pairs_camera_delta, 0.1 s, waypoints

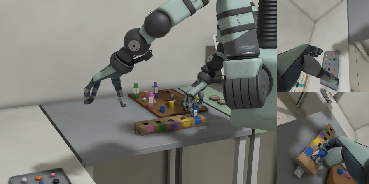R 219 69 1812, 0 96 29, -91 12 -41, 15, tips 12 25 104, 20 53 105, 5 53 105, -9 36 47. L -88 27 1271, 0 96 29, 92 11 -37, 81, tips 13 10 103, 18 -89 104, 3 -89 105, -11 -90 102. Base. Camera 1444, 0 -96 -29

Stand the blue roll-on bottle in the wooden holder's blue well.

R: position x=+0 y=+2 z=+0 rotation rx=+0.0 ry=+1.0 rz=+0.3 grip=+2 thumb thumb_x=+0 thumb_y=-1 thumb_z=+0 index index_x=+0 index_y=+1 index_z=+0 middle middle_x=+0 middle_y=+1 middle_z=+0 ring ring_x=+0 ring_y=+0 ring_z=+0 | L: position x=+0 y=+0 z=+0 rotation rx=+0.1 ry=+0.0 rz=+0.0 | base forward=+0 left=+0 turn_left=+0.1
